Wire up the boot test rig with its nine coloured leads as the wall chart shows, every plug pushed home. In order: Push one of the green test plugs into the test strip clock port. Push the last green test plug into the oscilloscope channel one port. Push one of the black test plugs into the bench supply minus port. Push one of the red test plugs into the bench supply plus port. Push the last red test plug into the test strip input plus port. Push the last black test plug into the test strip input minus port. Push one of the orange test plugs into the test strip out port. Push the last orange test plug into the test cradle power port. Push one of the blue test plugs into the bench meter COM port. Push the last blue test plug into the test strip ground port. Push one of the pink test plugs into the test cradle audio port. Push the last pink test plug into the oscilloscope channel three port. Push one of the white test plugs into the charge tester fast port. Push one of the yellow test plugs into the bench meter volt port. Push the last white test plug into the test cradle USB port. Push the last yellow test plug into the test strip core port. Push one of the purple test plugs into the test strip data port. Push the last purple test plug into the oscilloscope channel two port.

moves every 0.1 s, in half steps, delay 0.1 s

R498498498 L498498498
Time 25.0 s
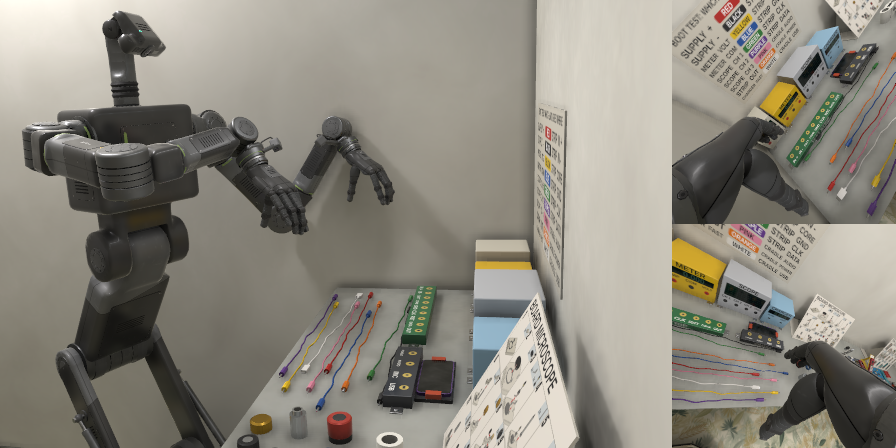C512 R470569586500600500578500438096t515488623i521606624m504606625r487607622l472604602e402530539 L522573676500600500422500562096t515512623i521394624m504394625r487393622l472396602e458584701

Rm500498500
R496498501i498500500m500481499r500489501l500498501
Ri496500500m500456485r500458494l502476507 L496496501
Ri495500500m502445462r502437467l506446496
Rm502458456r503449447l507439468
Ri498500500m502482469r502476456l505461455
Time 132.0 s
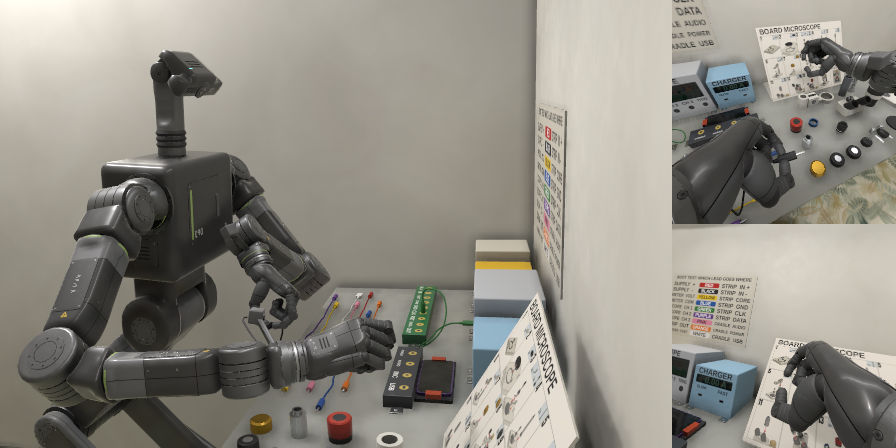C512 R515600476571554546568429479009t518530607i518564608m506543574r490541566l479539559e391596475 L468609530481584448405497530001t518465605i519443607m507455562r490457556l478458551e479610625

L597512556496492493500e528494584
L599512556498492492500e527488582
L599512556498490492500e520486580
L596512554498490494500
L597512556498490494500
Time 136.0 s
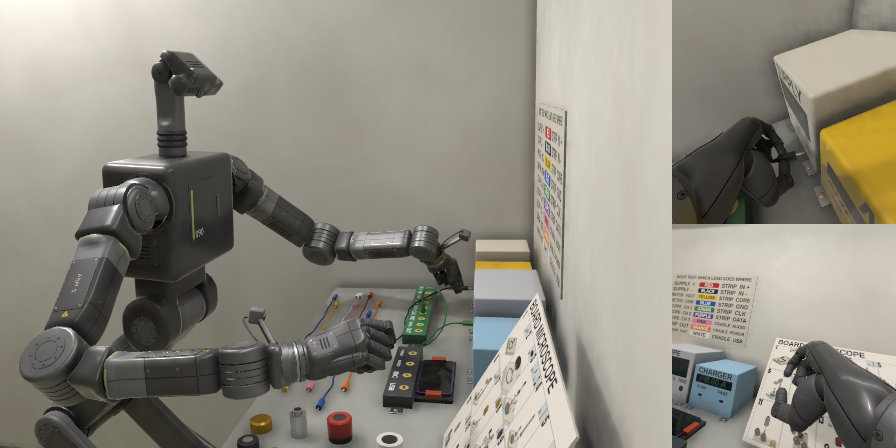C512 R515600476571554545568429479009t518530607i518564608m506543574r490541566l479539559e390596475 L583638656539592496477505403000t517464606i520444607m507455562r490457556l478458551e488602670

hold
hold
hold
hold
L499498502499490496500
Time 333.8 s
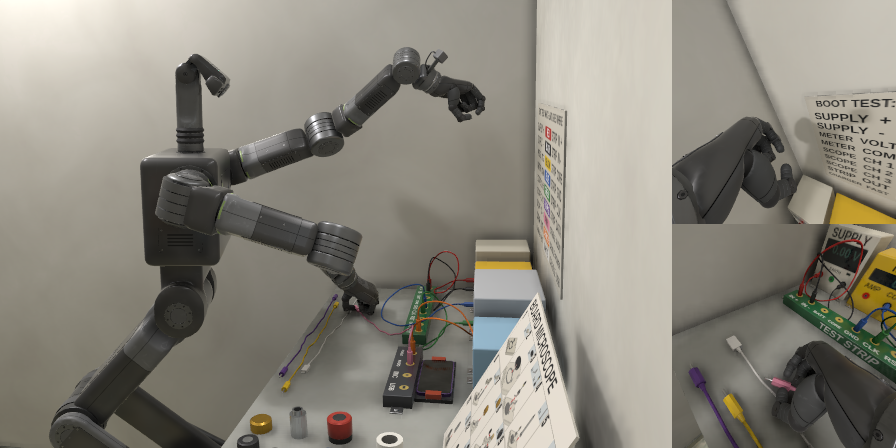C512 R511647655481589541597511523007t517531607i518563607m507543574r490540566l478539560e497576555 L590520646542590487421530446009t517470607i518436608m507456574r490460566l479461559e493526675

R502504500503500490500
Ri499502501
hold
Ri499503501
hold
R500504500i499503502
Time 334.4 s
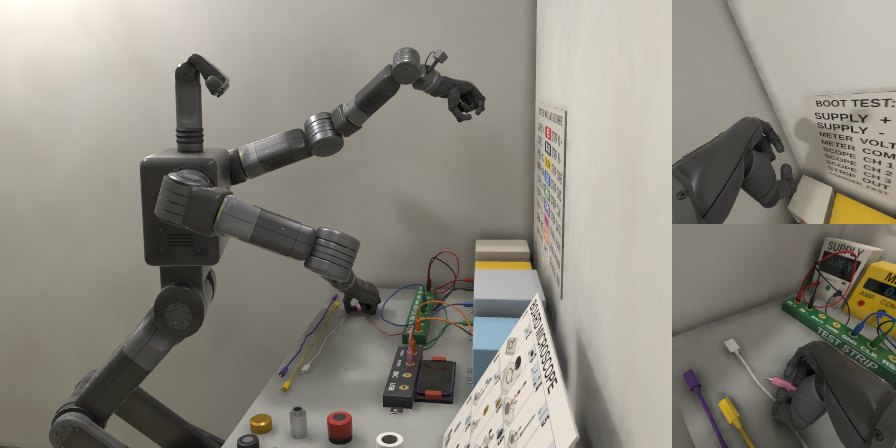C512 R512647655487590542597503523007t517531606i518563607m507543574r490540566l478539560e496579554 L590520646542590487421530446009t517470607i518436608m507456574r490460566l479461559e493526675

R500508500
hold
R498510500t500503500i500500502
Rt500505500i500497501
Ri500496501
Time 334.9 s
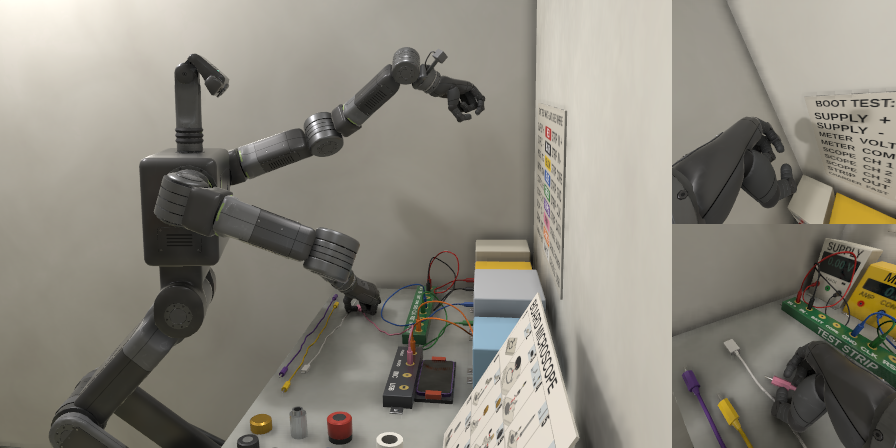C512 R513648655488590542597502523006t518531606i518562607m507543574r490540566l478539560e496579554 L590520646542590487421530446009t517470607i518436608m507456574r490460566l479461559e493526675

hold
Ri500496501
Rt499498500i500501501
Rt500505497i501495498m500500499r500500498l501500498
Rt501511494i502489495m500500497r500500497
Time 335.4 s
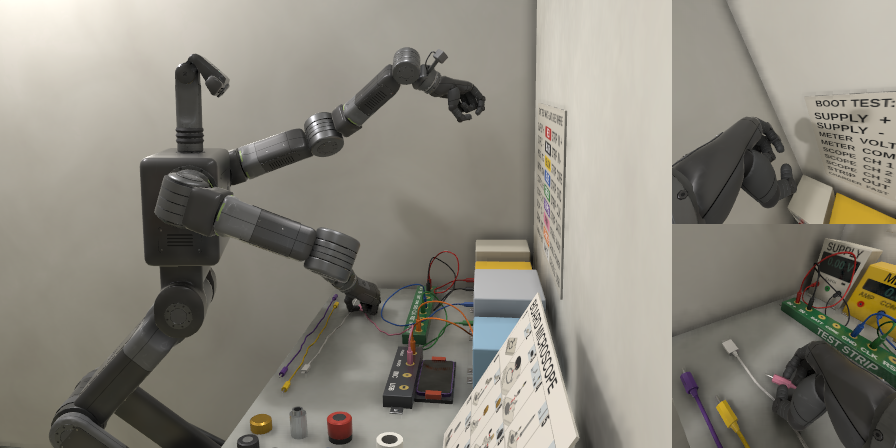C512 R513648655488590542597502523002t518534606i519559607m507543574r490540566l478539560e496579554 L590520646542590487421530446009t517470607i518436608m507456574r490460566l479461559e494526675

R492510500t502516491i503485492l501500497
Rt501514492m500500497r500500497l501500497
Ri503486493m500500497r500500497
R494510498m500500497r500500497l501500497
Rt502515492m500500497r500500497
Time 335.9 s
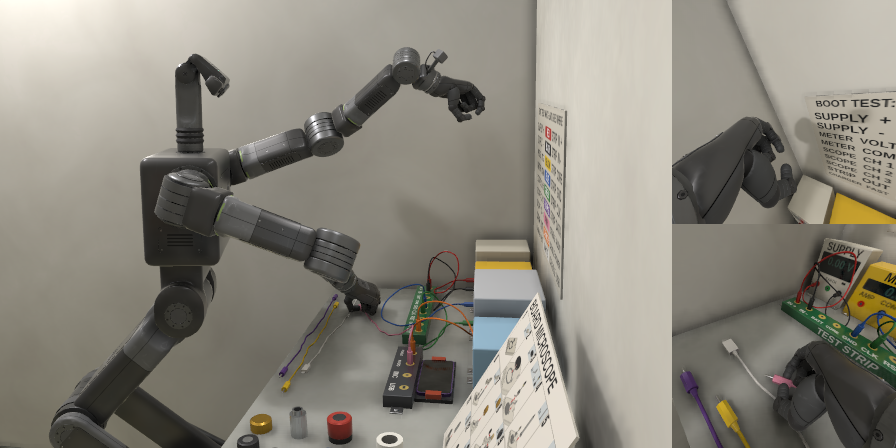C512 R513648655488590542597502523000t518536605i519558606m507543569r490540562l479539556e496579554 L590520646542590487421530446009t517470607i518436608m507456574r490460566l479461559e494526675

R498496500500500500500m500500497l500500498
R496484500498500502500m500500497r500501497l500501498
R494468500
R496448496500502502500t501511494i502489494m500501497r500501498l500501498
R499434490500508500500t500506497i501493497r499501498e511462487
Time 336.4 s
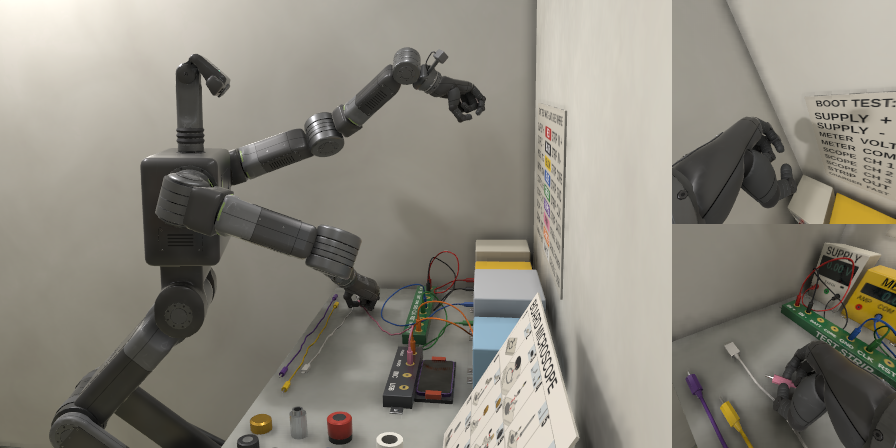C512 R513644655487590542597503523000t518536605i519557607m507543565r490541558l479540552e496577554 L591520646542590487421530446009t517470607i518436608m507456574r490460566l479461559e493526675

R507432474502518500500i501494497l500501499e507462480
R514440461502528500500i501493497m500501499r499501499
R517458451502534500500t501509496i502491496r500502499l500501500
R517472449502536500500t501510495i502490495
R517482449502536500500t501512493i502488493e495500476
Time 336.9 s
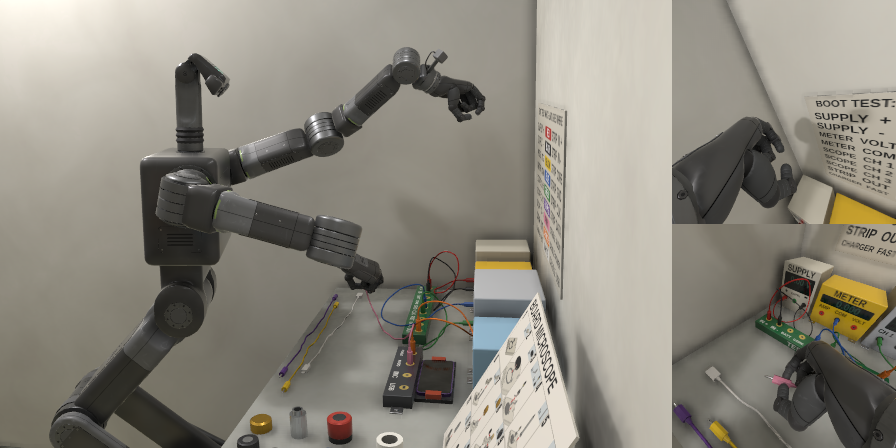C512 R516629646497589545600503500000t518536606i519557607m507545562r490543556l478541551e497570547 L590520646542590487421530446009t517470607i518436608m507456574r490460566l479461559e493526675

R517486449502538500500t502514492i502487492e495500480
R519486451502538500500t502516491i501486491
R519486451502536500500
R517488451502536502500t504515492
R517488449502538502500t503510495i502491495l500501499e495502486
